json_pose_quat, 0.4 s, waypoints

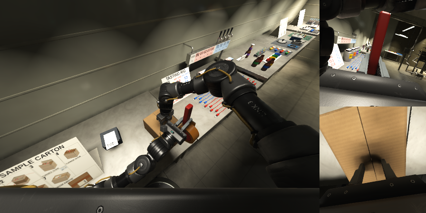R 518 -35 141, 0 0 -100, 68 -74 0, 48. L 422 -139 336, 67 -71 21, -74 -67 7, 22. Base. Head 0 50. Camera 126 0 785, 64 0 -77, 0 -100 0
{"right": {"position": [0.518, -0.035, 0.141], "rotation": [0.000, 0.931, 0.364, 0.001], "gripper": 0.048}, "left": {"position": [0.422, -0.139, 0.336], "rotation": [0.334, 0.586, -0.229, 0.702], "gripper": 0.022}, "base": [0.000, 0.000, 0.000], "head": [0.001, 0.873]}

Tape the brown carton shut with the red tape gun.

{"right": {"position": [0.517, -0.035, 0.135], "rotation": [0.000, 0.932, 0.363, 0.000]}, "left": {"position": [0.430, -0.133, 0.331], "rotation": [0.329, 0.580, -0.237, 0.707], "gripper": 0.000}, "head": [-0.001, 0.873]}
